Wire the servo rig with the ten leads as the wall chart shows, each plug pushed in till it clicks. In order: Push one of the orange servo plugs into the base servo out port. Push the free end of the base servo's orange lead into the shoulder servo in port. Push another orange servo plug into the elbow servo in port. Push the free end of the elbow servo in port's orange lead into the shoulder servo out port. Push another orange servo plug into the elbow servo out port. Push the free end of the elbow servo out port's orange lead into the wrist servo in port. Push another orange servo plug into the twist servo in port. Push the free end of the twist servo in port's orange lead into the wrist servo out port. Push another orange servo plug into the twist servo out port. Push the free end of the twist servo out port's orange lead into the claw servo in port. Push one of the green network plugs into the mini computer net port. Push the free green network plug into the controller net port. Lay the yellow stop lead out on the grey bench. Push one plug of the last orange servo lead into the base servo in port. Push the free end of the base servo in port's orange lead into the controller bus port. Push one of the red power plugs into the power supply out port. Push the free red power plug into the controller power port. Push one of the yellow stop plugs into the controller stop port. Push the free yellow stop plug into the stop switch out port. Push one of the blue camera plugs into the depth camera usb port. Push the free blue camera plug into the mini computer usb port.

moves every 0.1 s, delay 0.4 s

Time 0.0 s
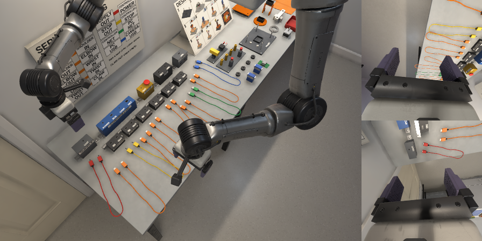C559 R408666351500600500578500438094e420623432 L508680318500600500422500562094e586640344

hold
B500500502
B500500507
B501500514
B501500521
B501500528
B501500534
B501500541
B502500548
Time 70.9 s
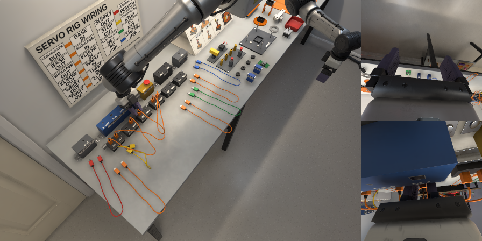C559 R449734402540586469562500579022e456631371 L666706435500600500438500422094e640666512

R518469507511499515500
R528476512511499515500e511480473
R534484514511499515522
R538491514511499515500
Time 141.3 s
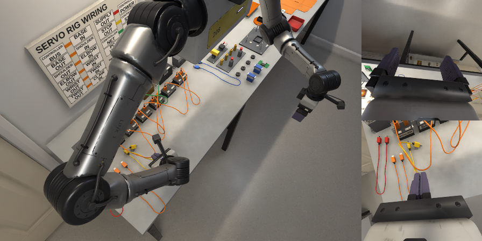C559 R477710334452571551573501568001e449621280 L626706385500600500438500421094e600665462

R534507486502494502500e533514499
R534508486501494501500
R534508487501494501500
R531507487501494502500
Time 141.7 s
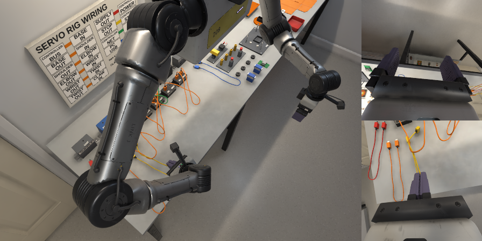C559 R492714328446569548567501575001e460629280 L626706385500600500438500421094e600665462

R529506488501494502500
R521504491501495501500
R513502495501496501500
R505501497
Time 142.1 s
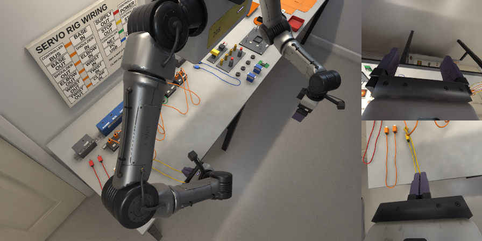C559 R506717322440567545560500580001e473635280 L626706385500600500438500421094e600665462

hold
hold
R500500500
hold
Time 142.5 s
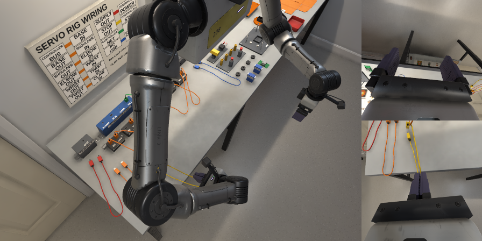C559 R515719318436564542554500584001e482639282 L626706385500600500438500421094e600665462

hold
hold
hold
hold
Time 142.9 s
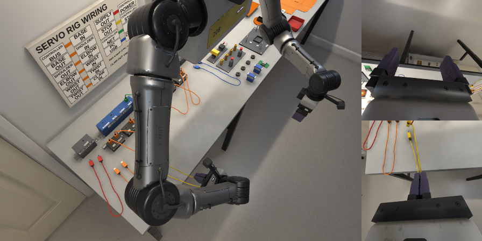C559 R515719318435564541554500584001e483639282 L626706385500600500438500421094e600665462

R503500501500498500500
R507501503500495501500
R513502506501493502500
R519503509501491502500
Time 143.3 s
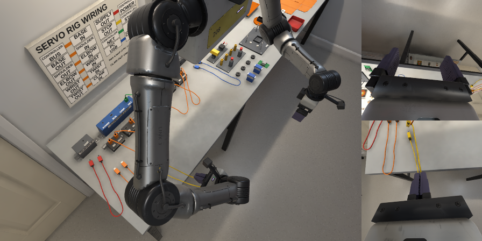C559 R515719318435564541554500584001e483639282 L626706385500600500438500421094e600665462

R522504511501491502500
R524504512501491503500
R525504512501491503500
R525503512501490502500
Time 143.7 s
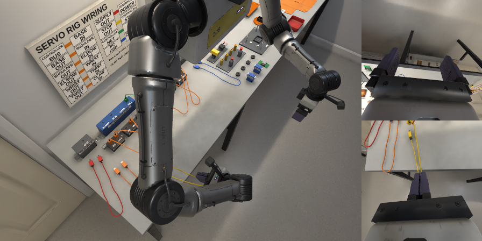C559 R518719319432563538549500587001e487641283 L626706385500600500438500421094e600665462

R524503512501490502500
R521503510501491502500
R515503507501493502500
R509502504500494502500
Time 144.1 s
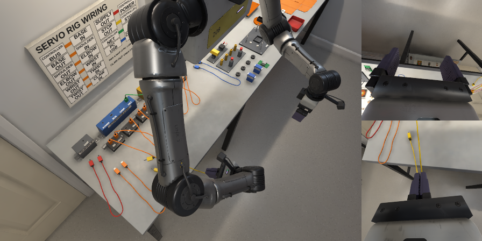C559 R527721324425559529537501593001e500646288 L626706385500600500438500421094e600665462

hold
hold
R500500500
hold
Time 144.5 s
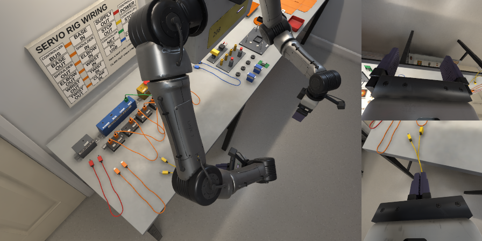C559 R536722328420557520525500597001e511649294 L627706385500600500438500421094e600665462

hold
hold
hold
R498501504500497499500
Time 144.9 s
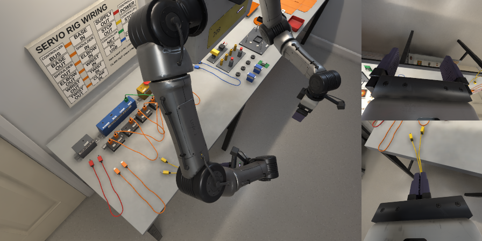C559 R537722328419556518522500598001e513649295 L626706384500600500438500421094e600665462

R497502510501493498500
R494503521501490498500e505503505
R492505529500489497500
R490506535500488497500
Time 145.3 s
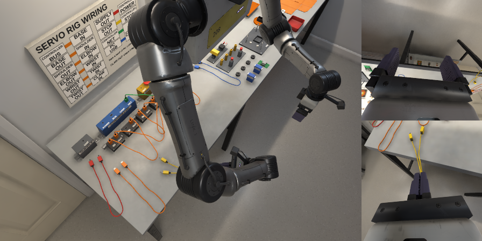C559 R537722328419556518521500598001e513649295 L626706385500600500438500421094e600665462

R489507539500488497500
R489509540500488497500
R489510540500488497500
R489511539501488497500
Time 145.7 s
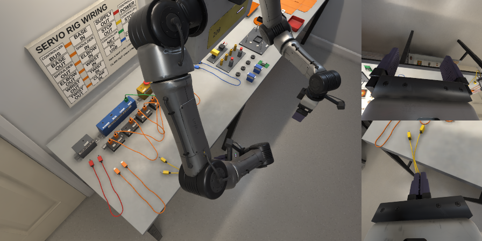C559 R534724338419559506507499600001e514651298 L626706384500600500438500421094e600666462

R490513538501488497500
R491516534500488497500
R492517529500488497500
R495515519500490497500
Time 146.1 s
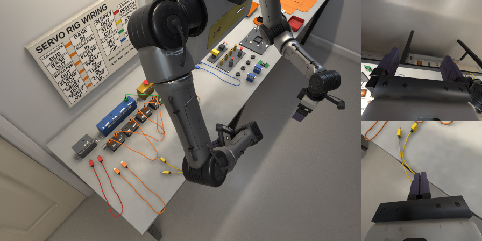C559 R530728354422562492489499599001e517656306 L626706385500600500438500421094e600666462

R498511509501492497521
R500506501
hold
R500500500500500500500
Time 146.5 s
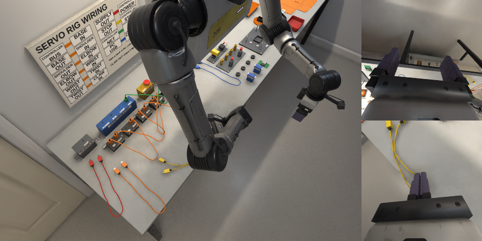C559 R526734368427565479472500596001e520662318 L626706385500600500438500421094e600666462

hold
hold
hold
hold
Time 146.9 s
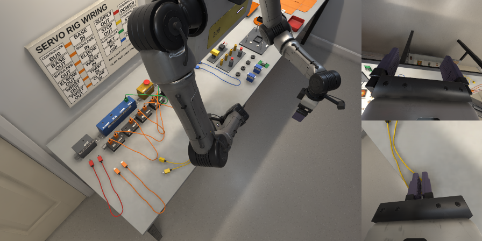C559 R526737369430567476467500594011e521663322 L626706384500600500438500421094e600666462

R500494500500502500500
R499486500500504500500e500495490
R497472499500508500500e497491480
R492462498500512500500e497486470
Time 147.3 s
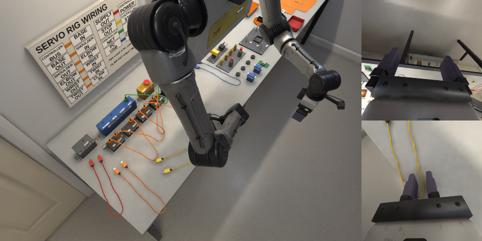C559 R526737369430567476467500594022e521663322 L626706385500600500438500421094e600666462

R476464493500515500500e484486462
R460471487500516501500
R449479484500516501500
R446484483500515501522
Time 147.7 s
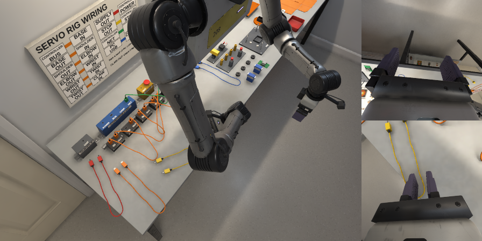C559 R525728369428567482475500597022e520661317 L627706385500600500438500421094e600665462

R447489483500515501500
R446490483500515501500
R446492483500515500500
R446493483500515500500
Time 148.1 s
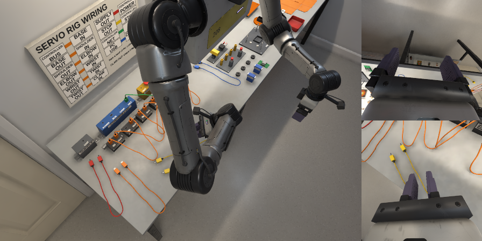C559 R509717364426568498497500600022e508655301 L626706384500600500438500421094e600666462

R447495482500515501500
R446496482500515501500e448465483
R446498482500515500500
R447499482500515500500
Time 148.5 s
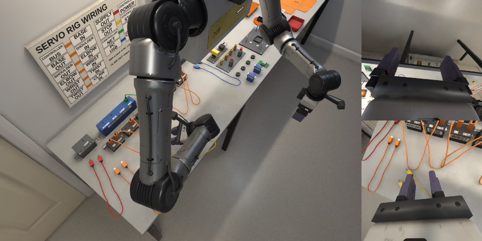C559 R487713357427567514518500598038e484648290 L626706385500600500438500421094e600665462

R447501482500515500500
R448503483500514500500
R451506484500514500500
R458509486500514500500
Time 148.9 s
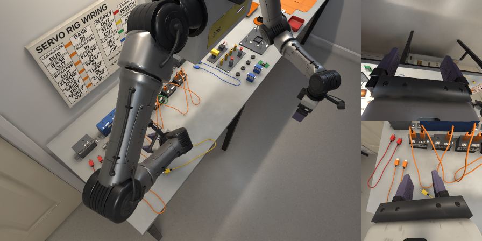C559 R464712350432567529539500592044e462634283 L626706384500600500438500421094e600665462

R472511490500513500500
R486511495500510500500
R496508498
R499503500500502500500
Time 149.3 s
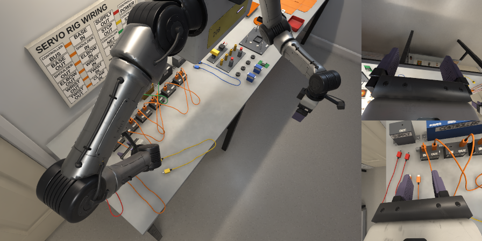C559 R443714343439567543558500582044e445619281 L626706385500600500438500421094e600665462

hold
hold
hold
hold
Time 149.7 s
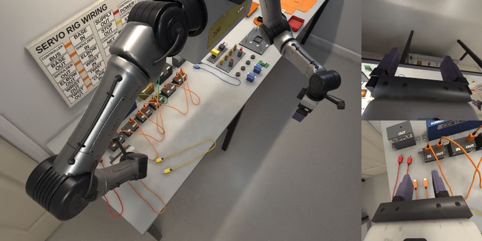C559 R437717341445567550567500574044e442616282 L626706385500600500438500421094e600665462

R500509499504500505481
R500519499509500510500
R502531499512501512500
R502537499511501511500e529544512
R501537499506500507500
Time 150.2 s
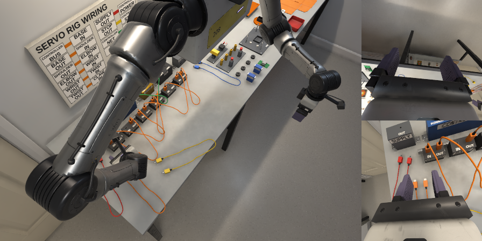C559 R437717341445567550567500574044e441616282 L626706385500600500438500421094e600665462

R501532500502500503500
R500522500
R500513500
R500506499
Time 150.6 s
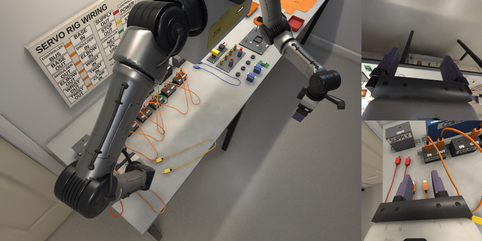C559 R437729341437550559568500573038e450631285 L626706385500600500438500421094e600665462

hold
hold
R500500500500500500475
hold
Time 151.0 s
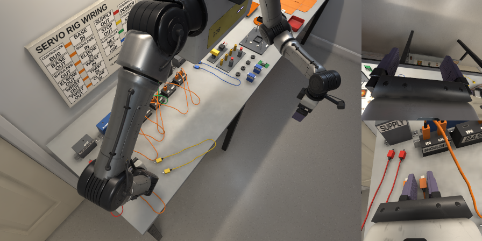C559 R438739341435546561568500573025e455640290 L626706385500600500438500421094e600665462

hold
hold
hold
hold
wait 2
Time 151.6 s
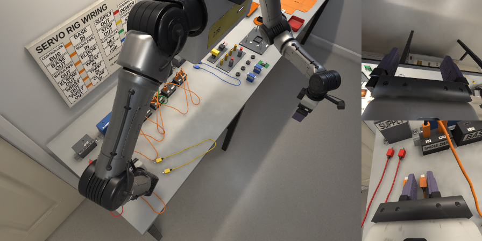C559 R438739340435547560568500573025e455640290 L626706385500600500438500421094e600665462

R500495500498499498500
R499489500496499496500
R498480500493500492500
R497472501490500488500
R497464502489499486500
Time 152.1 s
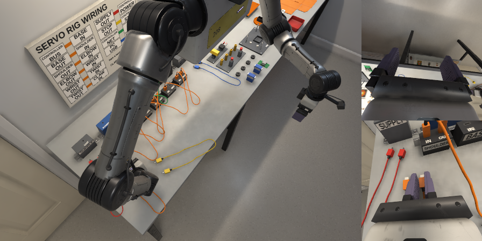C559 R438739341435547560568500573015e455639290 L626706385500600500438500421094e600665462

R498461502489499486500
R499461502489499486500
R498462505488499486500
R498467515488499485500
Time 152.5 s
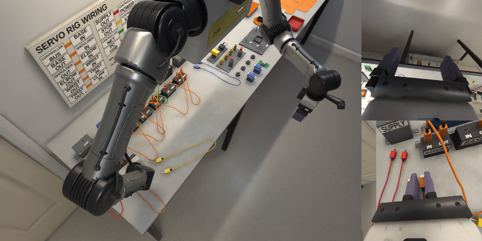C559 R437732341440559554567500574015e449630285 L626706385500600500438500421094e600665462

R498473525488499485500
R498482534489499486500
R499490539488499486500
R499497542488499485500
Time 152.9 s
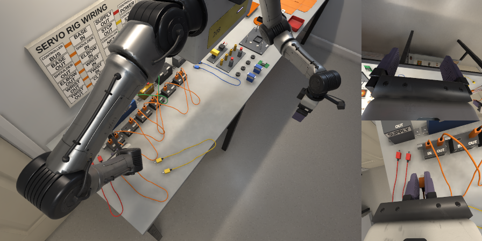C559 R436715342453578541566499575015e438611282 L626706384500600500438500421094e600665462

R500501543488499485500
R500506542488499485500e493540528
R500510540488499485500
R500516538488499485500
